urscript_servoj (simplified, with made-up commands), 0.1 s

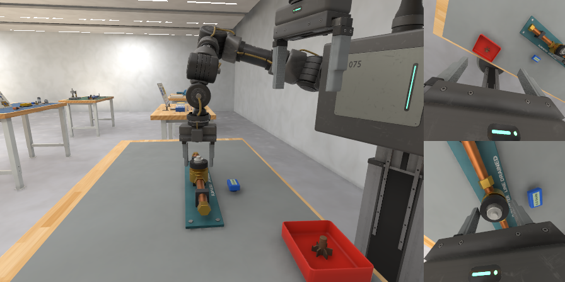R joints 113 35 -125 111 -63 10 -82, 496 -280 81, -1 0 -100, -90 45 0, 67. L joints 156 1 -140 107 -26 51 -164, 451 80 329, 0 0 -100, 0 -100 0, 110. Torso joints 701. Base. Camera 753 389 331, -40 -88 -24, -91 41 1
right: servoj([1.9646, 0.6161, -2.1894, 1.9339, -1.1066, 0.1721, -1.4233])
right: rq_move(99)
left: servoj([2.7189, 0.0161, -2.4395, 1.8716, -0.4585, 0.8975, -2.8554])
left: rq_move(0)
set_torso([0.701])
set_base([0.000, 0.000, 0.0000])

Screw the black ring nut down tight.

right: servoj([1.9798, 0.6053, -2.2139, 1.9370, -1.0871, 0.1761, -1.9023])
left: servoj([2.7196, 0.0171, -2.4400, 1.8719, -0.4585, 0.8976, -2.8562])
set_base([0.000, 0.000, -0.0001])
